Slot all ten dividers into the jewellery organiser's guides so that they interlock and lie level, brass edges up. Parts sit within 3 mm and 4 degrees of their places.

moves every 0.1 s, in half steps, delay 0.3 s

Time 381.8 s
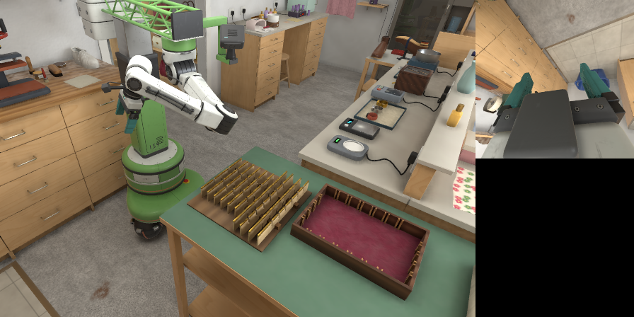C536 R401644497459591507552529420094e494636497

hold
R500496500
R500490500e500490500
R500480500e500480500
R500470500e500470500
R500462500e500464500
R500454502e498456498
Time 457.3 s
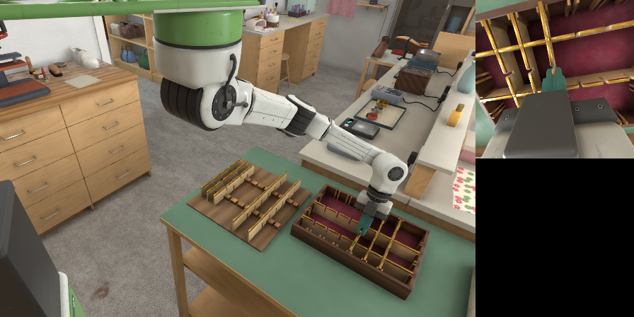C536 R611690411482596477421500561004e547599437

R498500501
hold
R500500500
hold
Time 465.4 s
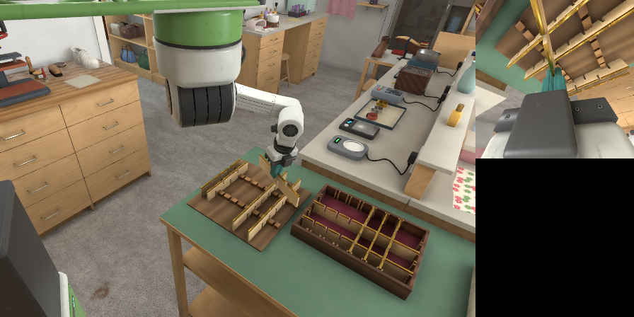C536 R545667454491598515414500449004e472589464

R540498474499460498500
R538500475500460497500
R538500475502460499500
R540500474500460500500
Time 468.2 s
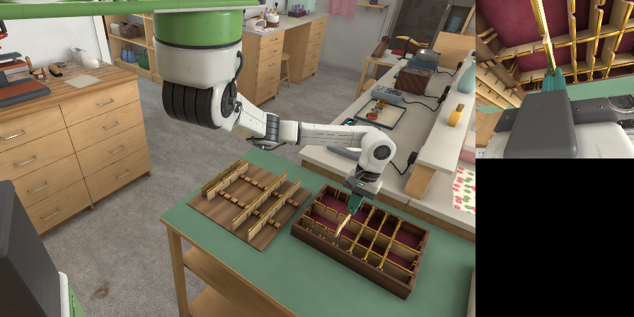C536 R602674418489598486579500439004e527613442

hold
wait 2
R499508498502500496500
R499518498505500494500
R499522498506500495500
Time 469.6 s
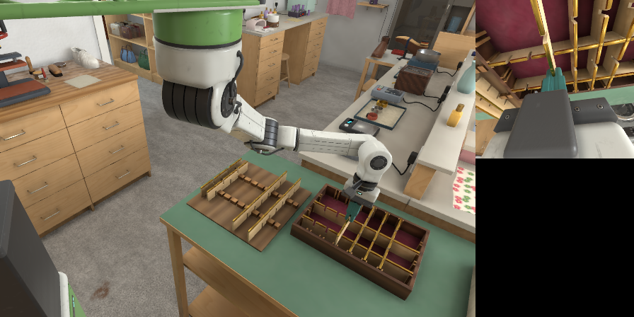C536 R602680418491599488580500439004e526616440

R500528500500500500500
R500532500
R500534500
R500534500
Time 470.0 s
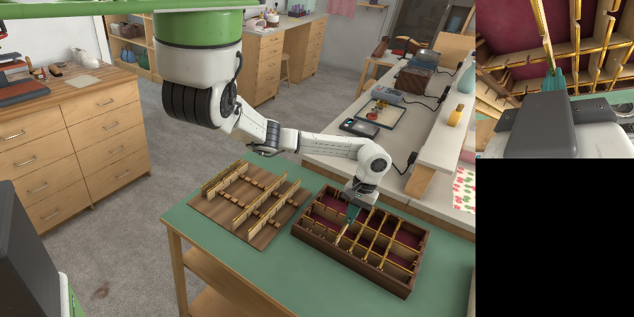C536 R602685418489598486579500439004e527617438

R500530500
R500514500
R500502500
R500500500
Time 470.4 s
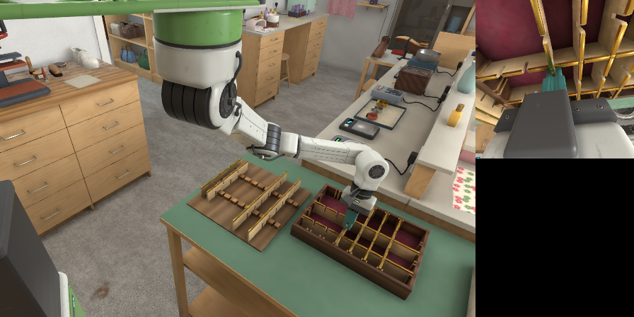C536 R602691418489598485580500439004e527619436

hold
hold
R500500500500500500514
hold
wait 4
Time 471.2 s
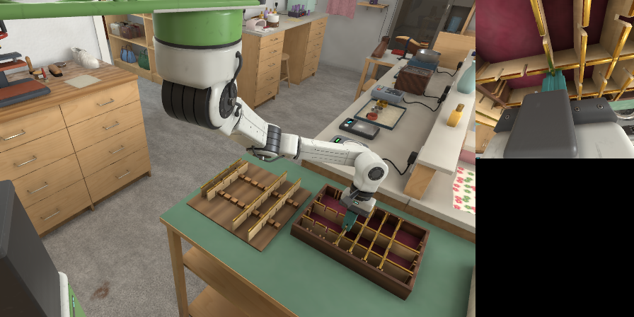C536 R602691418489598485579500439007e527619436

hold
hold
R499478498
R499442498e496480522
R489424505502498499500
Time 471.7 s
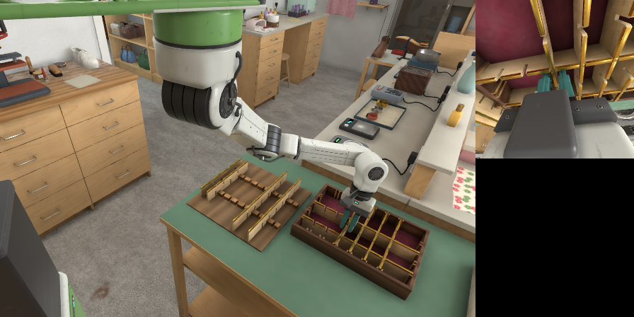C536 R602691418489598485579500439018e527619436

R470434517505498496500
R445454530506500495500
R422470542510500493500
R407484549511500492500e391508529
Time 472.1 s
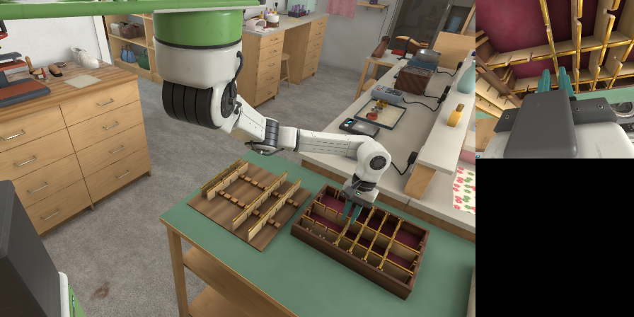C536 R599678419490599487580500440018e523616442

R403492553513500491500e384506524
R403498553513500491500e381504516
R401500551513500491500
R403500553513500493500
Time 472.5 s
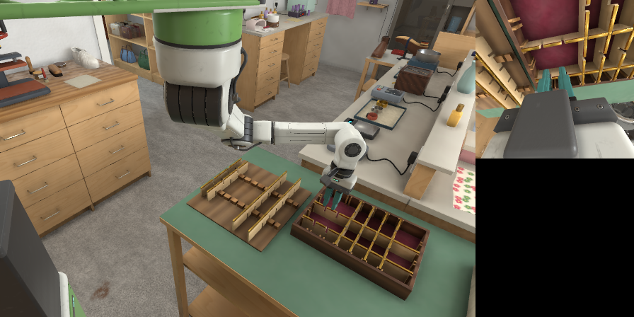C536 R579674431498600496580499440018e501618448

R403500553513500493500
R403502553513500491500e381482492
R403500553513500491500
R403500553513500491500
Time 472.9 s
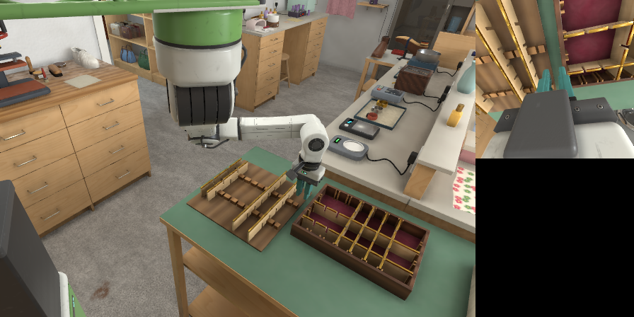C536 R561674440504600505580500440018e476617448

R403498550511500492500
R403498550511500492500
R403498553514500492500
R403502553514500492500
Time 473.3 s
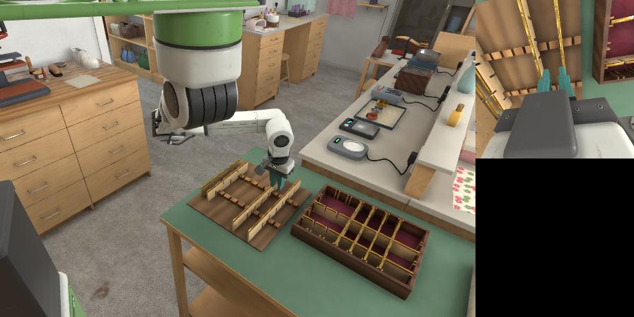C536 R540674451511598514580499440018e450612443

R404506552513500491500
R404512552513500491500
R401518551513500491500
R414518545511500492500
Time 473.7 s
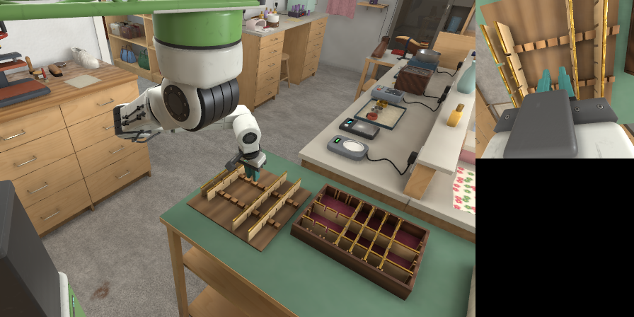C536 R520675462518596524580500440018e429604432

R436514534508500494500
R461508521505500496500
R484504509
hold
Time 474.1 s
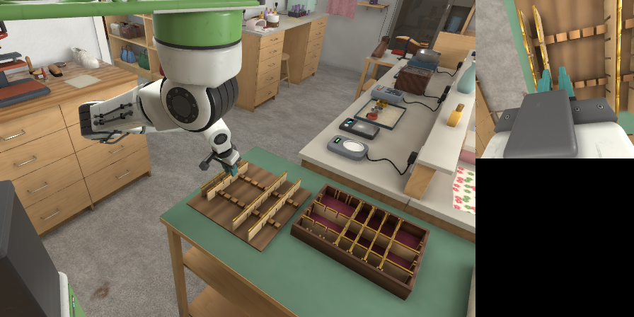C536 R502678472524592531580500440018e416598420

hold
hold
R503516500
R504534502498502501500
R504544502
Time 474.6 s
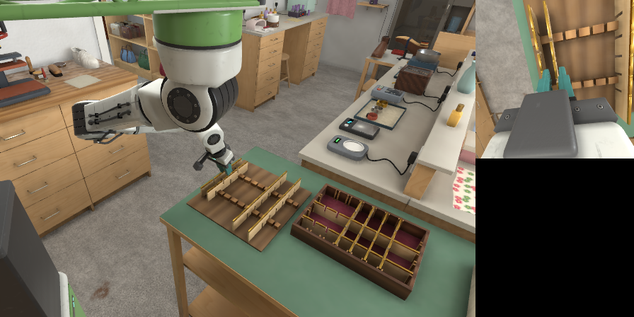C536 R500679473524592532580500440018e415598419

R501542502
R499534498
R499522498
R500510500
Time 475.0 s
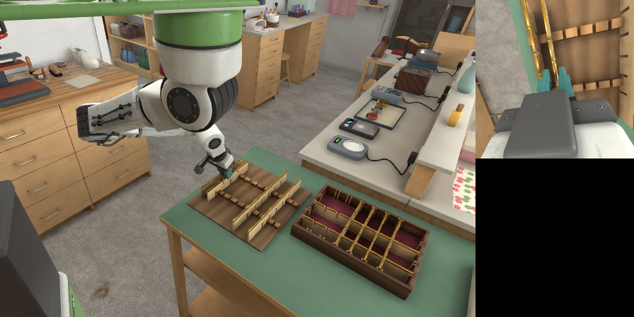C536 R500686473524592531579500439018e418602420

hold
hold
R500500500500500500482
hold
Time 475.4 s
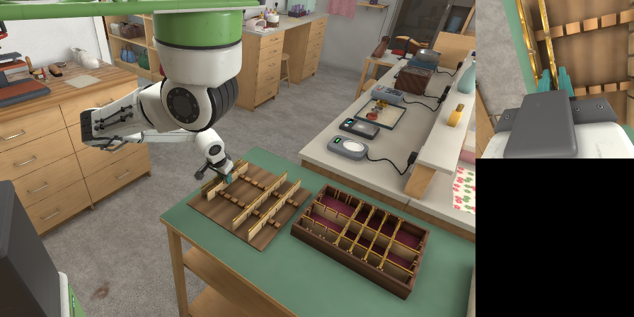C536 R500690473524592531579500439018e419603419

hold
hold
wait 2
R499494498
R500474500
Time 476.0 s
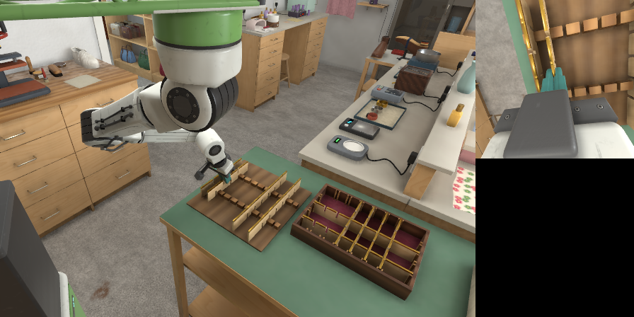C536 R500690473524592531579500439004e419603419

R500450500
R500424500
R503410498e481452511
R520422490e492466516
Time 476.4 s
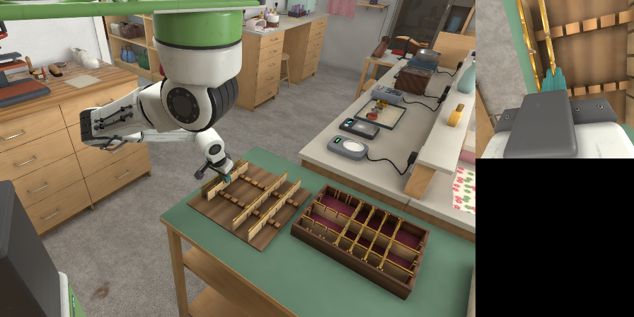C536 R500686473524592531579500439004e417601420

R542446480e508490521
R567466466e527520527
R586476458e544536537
R595488451e556548541
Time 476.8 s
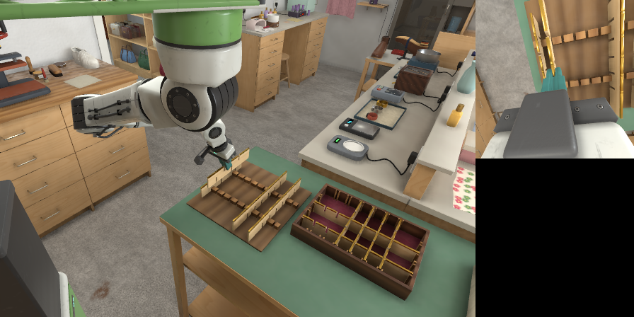C536 R505669471524592531579500439004e416594423

R595496451e566552541
R595500451502500499500e574554538
R597500453e582554535
R595500451e589552532
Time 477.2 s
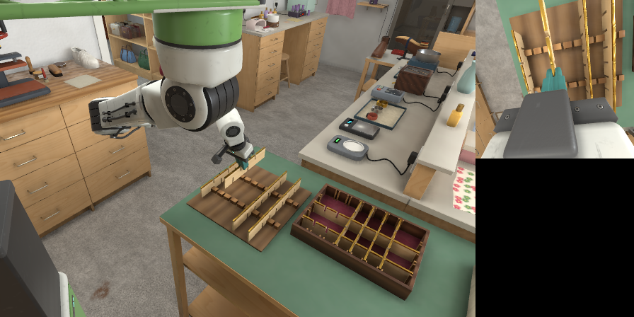C536 R523666461524592531579500439004e428603431

R595500451e594550528
R594498452e599548525
R595498451e603546517
R595500451e606542510
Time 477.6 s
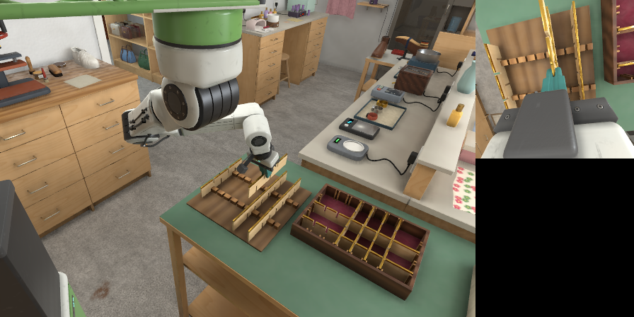C536 R544666451524592531579500439004e446614438

R595500451e607536504
R594500452e606532500
R594500452e607526494
R595506451500500497500e605522488
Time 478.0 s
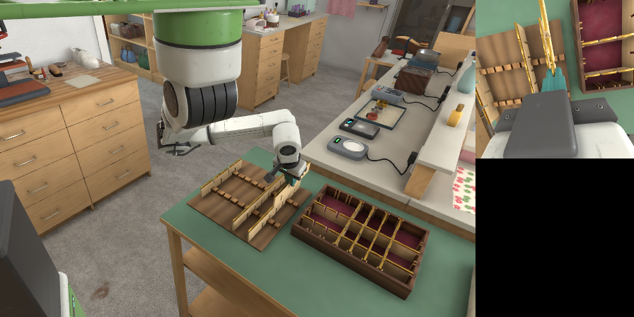C536 R564666441524592531579500439004e469623441

R592512453e599516483
R580520460e582512480
R563526467e563510482
R542524480
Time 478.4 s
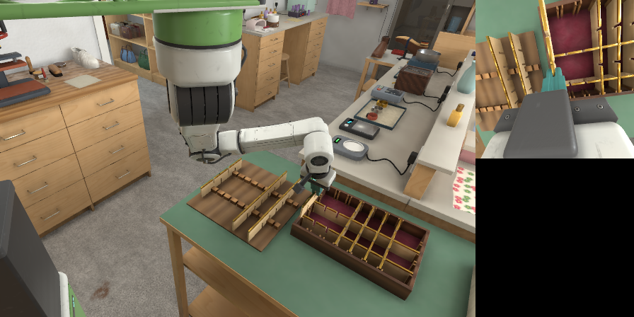C536 R584668431524592532580500439004e491628438

R525518490
R510508497500500500500
R503502498
hold
